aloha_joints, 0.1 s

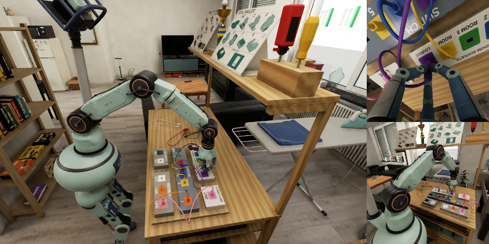R joints 17 50 76 2 50 -49, 576 -179 910, 0 1 -100, 86 50 0, 2, tips 0 -8 146, 9 6 147, -7 5 147. Torso joints 316. Base. Camera 351 -819 1580, 14 85 -50, 99 -16 0
[0.300, 0.865, 1.328, 0.040, 0.880, -0.852, 0.02, 0.000, -0.008, 0.146, 0.009, 0.006, 0.147, -0.007, 0.005, 0.147, 0.316, 0.000, 0.000, 0.000]

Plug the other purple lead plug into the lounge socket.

[0.300, 0.883, 1.318, 0.034, 0.875, -0.847, 0.18, 0.000, 0.014, 0.131, -0.021, -0.012, 0.123, 0.021, -0.012, 0.123, 0.316, 0.000, 0.000, 0.000]
